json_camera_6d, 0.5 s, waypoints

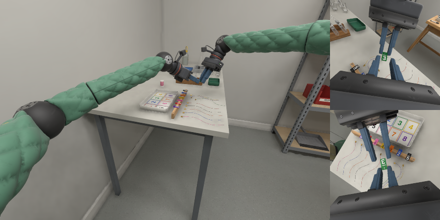R 203 -162 796, -49 84 22, -37 -43 82, 15. L 162 -159 776, 81 30 51, 36 44 -82, 28. Camera 345, 0 -88 -47
{"right": {"position": [0.203, -0.162, 0.796], "rotation": [-0.786, -0.322, -0.527, -0.374, -0.430, 0.821], "gripper": 0.015}, "left": {"position": [0.162, -0.159, 0.776], "rotation": [0.467, -0.850, -0.243, 0.364, 0.436, -0.823], "gripper": 0.028}}

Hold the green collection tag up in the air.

{"right": {"position": [0.203, -0.162, 0.796], "rotation": [-0.786, -0.321, -0.528, -0.376, -0.431, 0.821], "gripper": 0.011}, "left": {"position": [0.169, -0.160, 0.778], "rotation": [0.468, -0.851, -0.241, 0.367, 0.434, -0.823], "gripper": 0.028}}
